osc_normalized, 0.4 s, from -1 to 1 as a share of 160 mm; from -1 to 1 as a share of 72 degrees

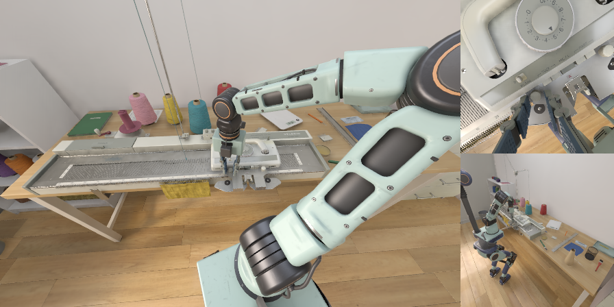R 339 -28 46, 0 -1 -100, -58 -81 1, 28. Base. Camera -5 106 525, 64 -25 -72, -36 -93 0

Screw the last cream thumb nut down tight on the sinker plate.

[-0.052, 0.010, 0.000, 0.003, 0.007, 0.124, 0.62, 0.000, 0.000, 0.000]
